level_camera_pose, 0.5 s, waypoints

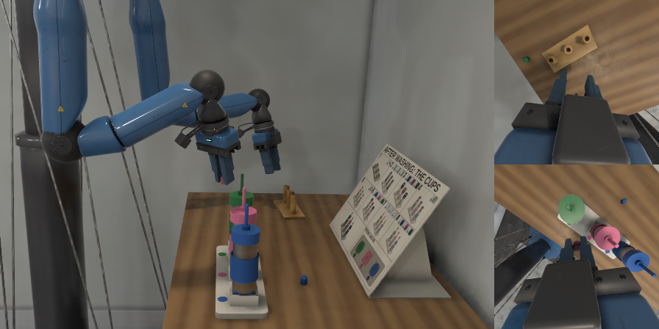R -42 348 1140, 18 96 21, 76 0 -64, 16. L 97 445 1567, 24 96 -14, -51 1 -86, 37. Base. Camera 586, 1 27 96, 100 -3 0
R490587535518596521576500436016 L524611642524596486449501414037 B500500500

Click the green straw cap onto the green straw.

R501580521526595515553500415008 L536622667526596487452501412037
